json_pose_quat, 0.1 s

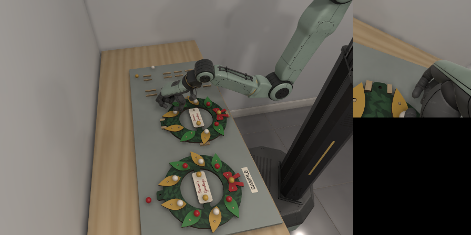R 583 194 904, 7 0 -100, 100 -3 7, 12, tips 23 34 128, 23 79 131, 8 52 89, -13 49 80. Base. Camera 310 901 1636, 23 -65 -72, -95 -30 -3
{"arm": {"position": [0.583, 0.194, 0.904], "rotation": [0.025, 0.719, 0.695, 0.025], "gripper": 0.012, "thumb": [0.023, 0.034, 0.128], "index": [0.023, 0.079, 0.131], "middle": [0.008, 0.052, 0.089], "ring": [-0.013, 0.049, 0.080]}, "base": [0.000, 0.000, 0.000]}

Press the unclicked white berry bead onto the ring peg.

{"arm": {"position": [0.596, 0.183, 0.919], "rotation": [0.026, 0.732, 0.680, 0.025], "gripper": 0.015, "thumb": [0.023, 0.033, 0.130], "ring": [-0.013, 0.049, 0.079]}}
